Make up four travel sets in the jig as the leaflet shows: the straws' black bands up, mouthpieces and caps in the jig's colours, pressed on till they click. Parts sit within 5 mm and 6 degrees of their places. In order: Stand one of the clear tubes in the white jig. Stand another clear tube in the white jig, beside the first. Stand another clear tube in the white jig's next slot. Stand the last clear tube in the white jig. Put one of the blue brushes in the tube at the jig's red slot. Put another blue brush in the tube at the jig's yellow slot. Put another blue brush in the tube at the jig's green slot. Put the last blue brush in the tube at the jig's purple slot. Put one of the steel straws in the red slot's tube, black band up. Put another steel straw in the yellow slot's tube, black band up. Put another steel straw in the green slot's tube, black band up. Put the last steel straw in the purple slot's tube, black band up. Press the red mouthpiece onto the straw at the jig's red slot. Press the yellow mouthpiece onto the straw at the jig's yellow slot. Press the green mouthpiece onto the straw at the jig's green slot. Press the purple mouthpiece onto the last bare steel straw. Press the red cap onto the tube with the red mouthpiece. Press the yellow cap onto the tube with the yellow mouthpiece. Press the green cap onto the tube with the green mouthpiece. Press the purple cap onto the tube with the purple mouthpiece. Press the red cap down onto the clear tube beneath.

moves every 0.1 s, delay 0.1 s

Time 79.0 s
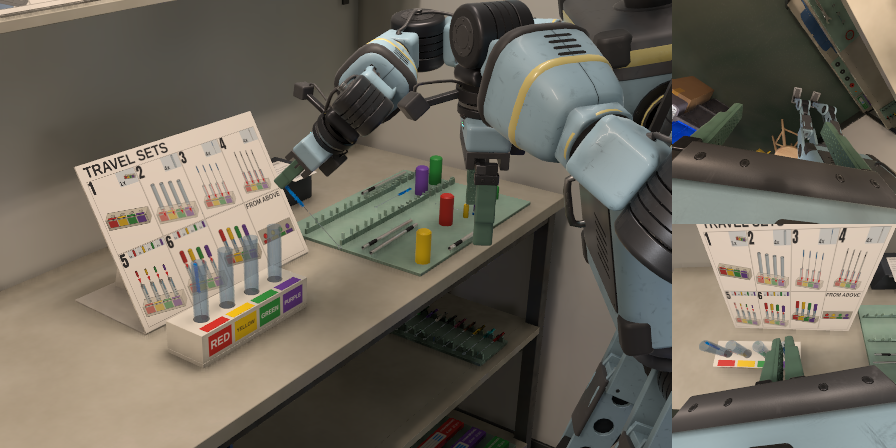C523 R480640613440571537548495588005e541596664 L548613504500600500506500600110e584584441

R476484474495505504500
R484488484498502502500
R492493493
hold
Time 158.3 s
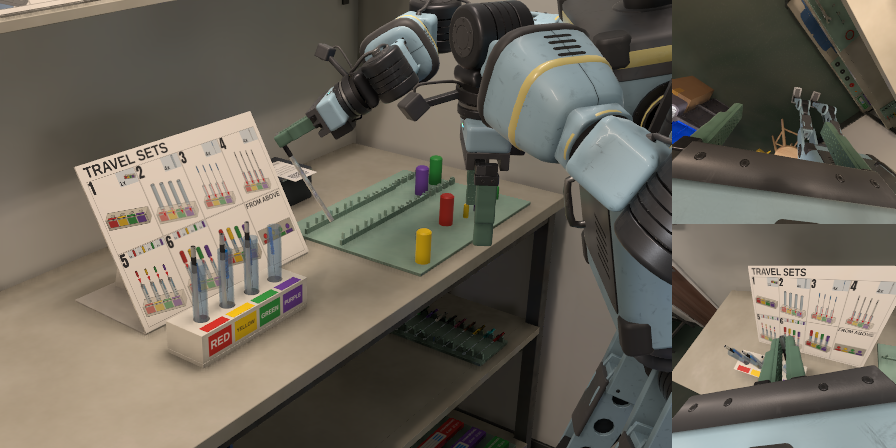C523 R482624624413546517519500598007e551593688 L548613504500600500506500600110e584585441

R494478493506500529500e493505489
R495480493506500526500e494507489
R496487495504500521500e495508490
R498497497503500516500e496508492
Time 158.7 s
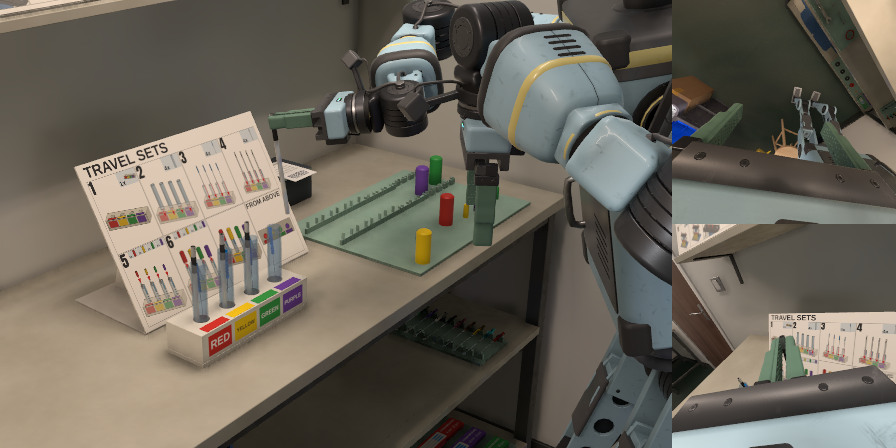C523 R479616621402508520520500598007e549595683 L548613504500600500506500600110e584584441

R500508499502500509500
R500511500
R500514500
R500514499500500500500
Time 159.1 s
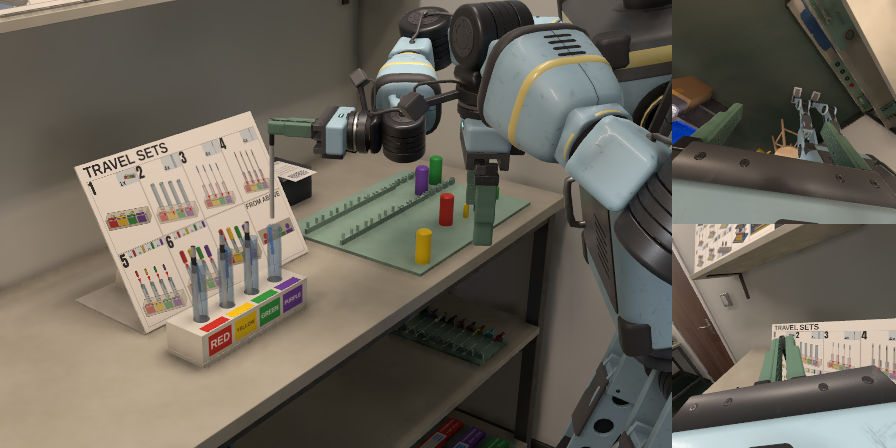C523 R479621621402500520520500598007e548599682 L548613504500600500506500600110e583585441

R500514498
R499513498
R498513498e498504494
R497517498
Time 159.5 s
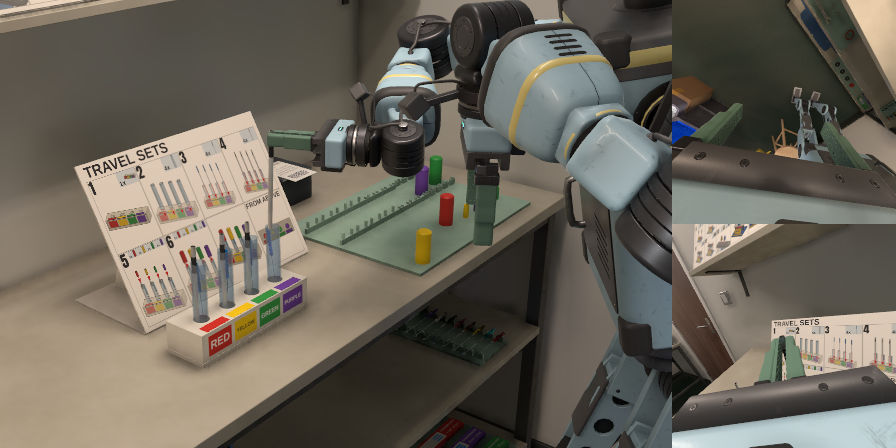C523 R479625620402499520520500598007e547602680 L548613504500600500506500600110e584585441

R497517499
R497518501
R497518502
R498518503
